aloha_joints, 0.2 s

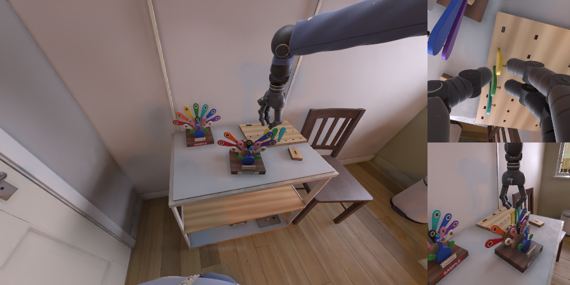R joints 125 29 -122 103 -72 22 131, 786 -174 928, 6 -7 -100, 88 47 2, 16, tips 0 -20 176, 15 19 178, -15 19 178. Torso joints 512. Base. Camera 140 8 1336, 74 12 -66, 15 -99 0
[2.187, 0.499, -2.137, 1.793, -1.262, 0.378, 2.284, 0.11, 0.000, -0.020, 0.176, 0.015, 0.019, 0.178, -0.015, 0.019, 0.178, 0.512, 0.000, 0.000, 0.000]

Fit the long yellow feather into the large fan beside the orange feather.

[2.176, 0.479, -2.138, 1.793, -1.282, 0.349, 2.417, 0.11, 0.000, -0.019, 0.176, 0.015, 0.018, 0.178, -0.015, 0.018, 0.178, 0.512, 0.000, 0.000, 0.000]
